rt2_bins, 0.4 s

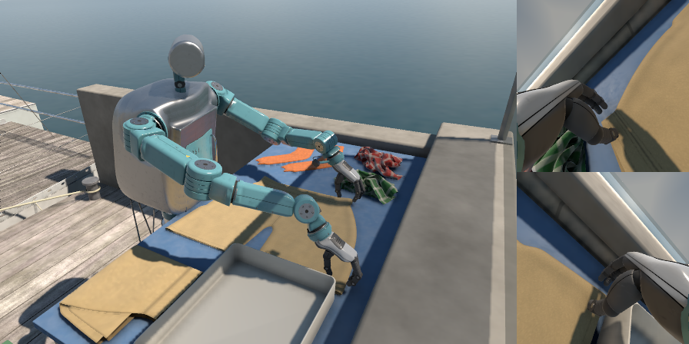R 734 -309 35, 0 0 -100, 99 -16 0, 43, tips 15 18 124, 21 76 125, 4 76 125. L 687 121 35, 0 0 -100, -99 16 0, 43, tips 15 -18 124, 21 -76 125, 4 -76 125. Base. Camera 818 -1096 752, -33 83 -46, 93 36 -3

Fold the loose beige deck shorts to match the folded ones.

0 126 125 113 128 128 128 139 128 128 128 128 128 128 128 128 128 127 128 113 128 128 130 139 128 128 128 128 128 128 128 128 128 128 128 128
